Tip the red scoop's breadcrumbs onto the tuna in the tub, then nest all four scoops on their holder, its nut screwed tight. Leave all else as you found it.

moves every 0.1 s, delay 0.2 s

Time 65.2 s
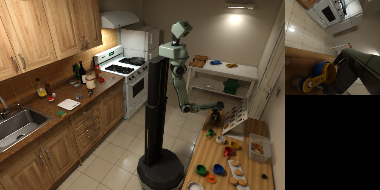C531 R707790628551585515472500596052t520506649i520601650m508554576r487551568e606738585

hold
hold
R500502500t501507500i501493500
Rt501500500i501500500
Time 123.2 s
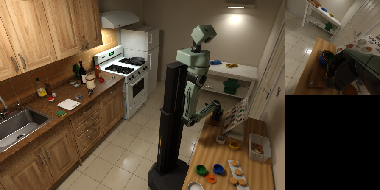C531 R697786607500600499571500570039t520527649i531585650m508586650r486548579e604742541

R501500499500469501500
R501500500500467501500
R500500500500464500500
R500500499500461500500t500503500i500496500m500496500
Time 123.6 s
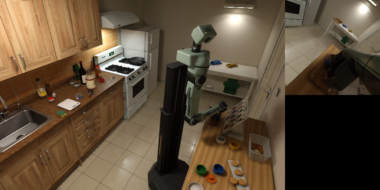C531 R697786607500600500532500595039t520527649i531585650m508586650r486548579e611741544

R500500499499457501500t500505500i500494500m500494500
R501499500499455501500i500494500m500494500
R501500500499453501500t499504500i500494500m500494500
R501500500499460501500t499504500i500494500m500494500
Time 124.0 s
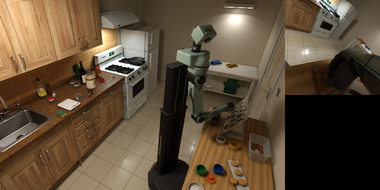C531 R697786607501600501471500596031t520530649i531580650m508581650r486548579e627739549

R500499500499479501500t500504500i500494500m500494500
R499499499499494501500t500504500m500499499
Rt500505499i499496499m500497498
Rt501512497i498494498m500494497r500500497
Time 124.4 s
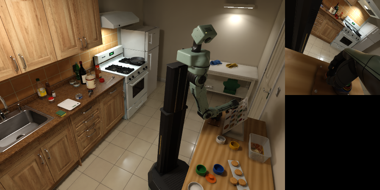C531 R697786607500600501431500573023t519533649i531575651m508576651r486548579e642734556

R500500500499508500500t502518495i498491497m500490496r500500496
R499500500499526500500
R499499500500541500500i499492497m500490496r500500497
R499499499501546500500r500500497
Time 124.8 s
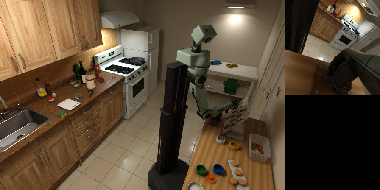C531 R697787607500600499439500579021t519535649i531573650m508576650r487548576e641734555

R499499499500545499500r500500497
R499499500500543499500t503516495r500501497
R499499500500540499500r500501497
R499499500500536499500
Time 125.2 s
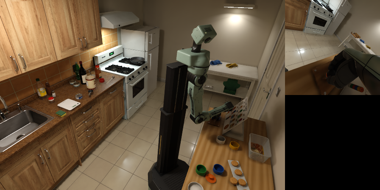C531 R697787607500600499502501600020t518535648i531573650m508577650r487548573e624740548

R499499500500533499500r500501497
R499499500500531499500
R499499500500530499500
R499499500500529500500r500502499
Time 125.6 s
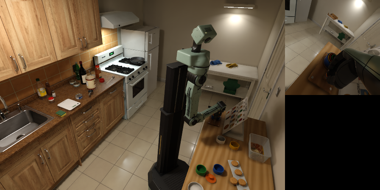C531 R697787607500600500553501585020t519536648i531573650m508577650r486550569e609742543

R499499499500527500500
R499499499500527499500
R499499500500527499500
R499499500500527500500
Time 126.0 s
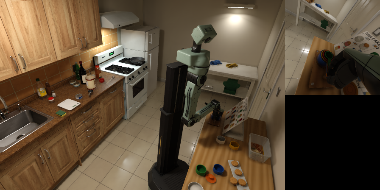C531 R697787607499600500584500554020t520536648i531574650m508577650r486552568e603742540

R500499500499528500500
R500499500499529500500
R499499500499530500500
R499499500500531500500
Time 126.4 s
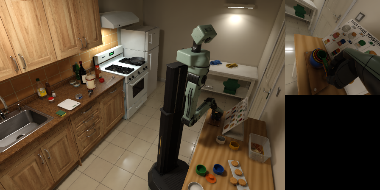C531 R697787607500600500599500515020t520536648i531574650m508576650r486552568e604742540

R500499500500534501500
R500499500499537501500
R500499500499540501500t501510497i499495498m499493498
R500499500500543501500t500503500i500499500m500498500
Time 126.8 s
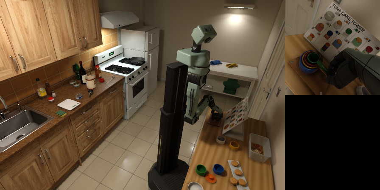C531 R697787607500600501594500465020t520536648i531574650m508576650r486552568e610741547

R500499500500540500500t499500500i500501500m500501500
R500499500499523500500t500499500
R500499500499507501500i500501500m500501500
Rt501499500i500501500m500501500
